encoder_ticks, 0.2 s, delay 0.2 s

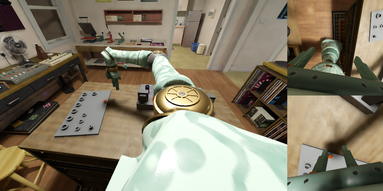R joints 88 75 -86 70 -123 105 87, 440 -583 143, 0 0 -100, -81 59 1, 39. L joints 136 10 -104 86 164 -107 104, 409 13 375, 0 0 -100, 0 -100 0, 110. Torso joints 375. Base. Head -72 39. Camera 75 -73 544, 24 -74 -63, -95 -31 0
3050,2901,1069,2841,643,3247,3041,39,3593,2164,863,3031,3914,831,3236,110,375,0,0,2048,1229,2492

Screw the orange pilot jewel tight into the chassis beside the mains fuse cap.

2996,2716,1085,2650,659,3178,3065,39,3593,2164,863,3031,3914,831,3236,110,375,0,0,2048,1229,2492
